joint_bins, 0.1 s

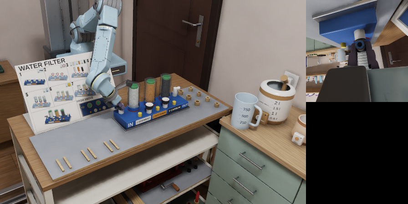R joints 1 54 -25 97 39 78 5, 575 -52 891, -1 57 -82, -100 -2 0, 18. Torso joints 569. Base. Camera 1548 -616 1584, -69 52 -51, 58 81 5

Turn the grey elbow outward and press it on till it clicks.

128 129 128 128 129 128 128 0 128 128 128 128
